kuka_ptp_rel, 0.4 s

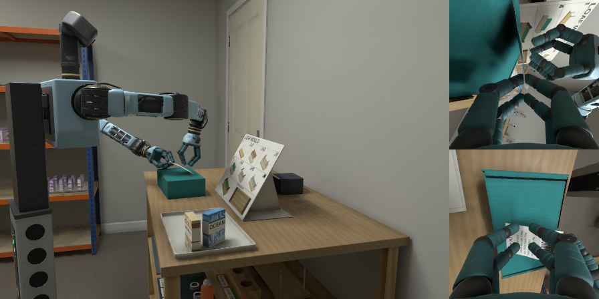R joints 88 8 -97 55 105 -89 -118, 523 -32 137, -23 6 -97, -93 28 24, 14, tips 19 -15 131, 19 15 131, -19 15 131, -19 -15 131. L joints 65 54 -101 106 13 20 -116, 455 14 139, 25 -94 -21, 33 -12 94, 0, tips 19 6 130, 19 -5 129, -19 -5 130, -19 6 130. Torso joints 780. Base. Camera -249 -1319 414, 60 79 -14, 79 -61 1

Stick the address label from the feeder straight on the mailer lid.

R: PTP_REL {A1 -3.23, A2 -5.63, A3 -0.15, A4 -6.50, A5 -1.62, A6 1.67, A7 -0.92}
R: GRIP(14.1)
L: PTP_REL {A1 13.34, A2 -3.78, A3 -13.53, A4 -1.13, A5 -1.06, A6 0.02, A7 18.61}
L: SET_index({index_x 1.0, index_y 0.2, index_z 0.5})
